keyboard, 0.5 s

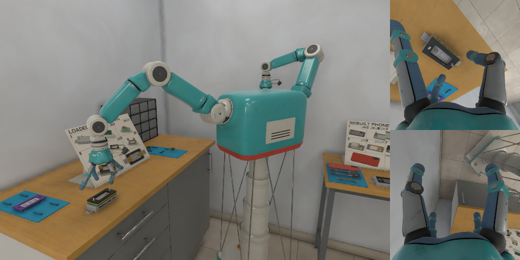R 473 227 1635, 0 100 1, -87 0 -50, 126, tips 0 -73 123, 72 0 123, 0 72 123, -72 0 123. L -355 414 835, 0 100 0, 89 0 -46, 60, tips 0 36 123, 95 0 110, 0 -37 123, -96 0 109. Base. Camera 536, 0 26 97, 100 2 0

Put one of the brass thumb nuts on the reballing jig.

R> a1 f1 w2 L> a1 w1 x1 B -4 0 -0.2
